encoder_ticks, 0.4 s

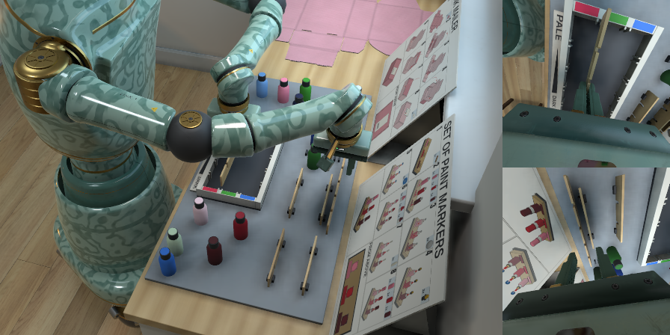R joints 101 15 -86 52 125 -100 -22, 670 -101 108, 0 20 -98, -100 1 0, 36. L joints 94 2 -89 98 115 -111 41, 424 -66 70, 0 -1 -100, 100 0 0, 3. Torso joints 198. Base. Camera 718 -927 983, -19 65 -74, 96 28 -1
3196,2214,1075,2634,3471,909,1796,36,3121,2075,1030,3160,3360,783,2517,3,198,0,0,2048

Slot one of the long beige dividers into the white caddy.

3201,2122,1048,2530,3478,934,1771,36,3124,2059,1016,3147,3366,777,2530,0,197,0,0,2048
